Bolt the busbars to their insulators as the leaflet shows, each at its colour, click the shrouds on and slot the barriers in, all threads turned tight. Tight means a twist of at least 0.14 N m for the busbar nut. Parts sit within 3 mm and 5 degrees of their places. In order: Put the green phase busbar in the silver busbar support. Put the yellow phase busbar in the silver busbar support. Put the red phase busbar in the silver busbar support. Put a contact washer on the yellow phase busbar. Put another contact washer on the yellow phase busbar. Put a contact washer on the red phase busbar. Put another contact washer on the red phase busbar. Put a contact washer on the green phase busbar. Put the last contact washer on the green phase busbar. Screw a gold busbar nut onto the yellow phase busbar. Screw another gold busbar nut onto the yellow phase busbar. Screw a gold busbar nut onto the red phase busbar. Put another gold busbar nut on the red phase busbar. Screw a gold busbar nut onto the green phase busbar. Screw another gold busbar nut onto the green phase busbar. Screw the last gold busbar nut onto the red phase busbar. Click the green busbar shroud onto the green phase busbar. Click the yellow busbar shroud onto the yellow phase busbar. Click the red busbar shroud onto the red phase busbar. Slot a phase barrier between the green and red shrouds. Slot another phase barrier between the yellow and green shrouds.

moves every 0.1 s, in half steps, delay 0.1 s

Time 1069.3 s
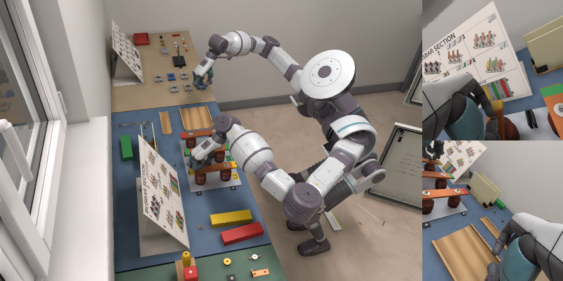C541 R495772673500600500420500440006t524539633i526577635m509554593e594756763 L494789534496600497585505553000t524457634i527429636m509446593e587753457

Lt501486492i502513491m500500497
Lt503476487i505520485m500501496
Lt504474485i506523483m500500496
Lt504473485i506525483m500500496
Lm500500496
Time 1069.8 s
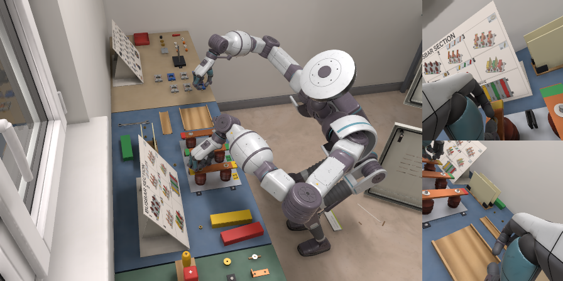C541 R495772673500600500420500440006t524539633i526577635m509554593e594756763 L494789534496600497585505553000t524458633i527429636m509446588e587753457

Lm500500496
Lm500500496
hold
L501504498i506525482m500500496
L501504498500508500500
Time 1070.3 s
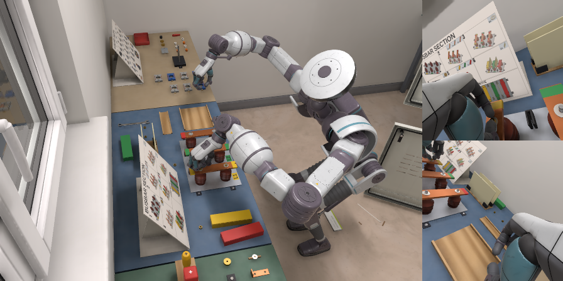C541 R495772673500600500420500440006t524539633i526577635m509554593e594756763 L494789534496600497585505553000t523457634i527429636m509446582e587753457

L501504498500524500500e523500481
L499504497500536500500m500498498
L499504497500540500500
L499504497503540499500
L499504497503540499500
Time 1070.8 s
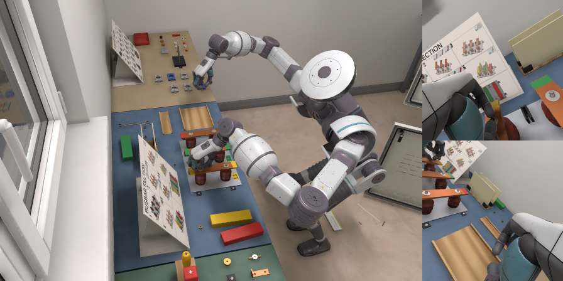C541 R495772673500600500420500440006t524539633i526577635m509554593e594756763 L494789534495600498595505530000t523457634i527430636m509444579e592754453

L499504497502540501500
L499504497500540500500e528510481
L499506497500540500500
L498506499502540501500
L498506499502540501500
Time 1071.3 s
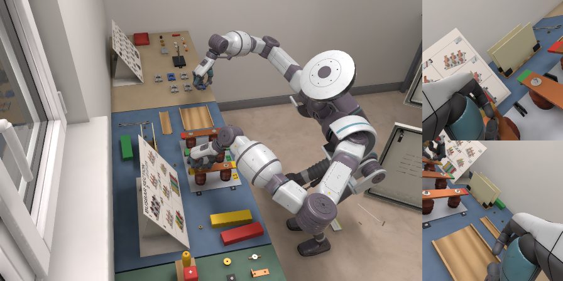C541 R495772673500600500420500440006t524539633i526577635m509554593e594756763 L494789534495600500600505494000t526457634i527429637m509444578e599757448

L500506500500540500500e516506490
L499506502500540500500
L499506502500540500500
L501506503501540498500
L501506503501540498500
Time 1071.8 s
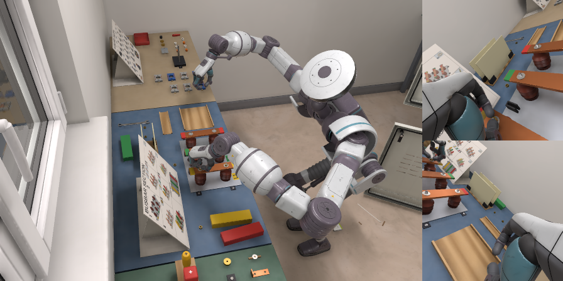C541 R495772673500600500420500440006t524539633i526577635m509554593e594756763 L494789534495600502591505459000t527456634i527429637m509444578e602759446

L502506505500540500500
L504506506500540500500
L504506506500532500500e494508504
hold
L504504505501506498500
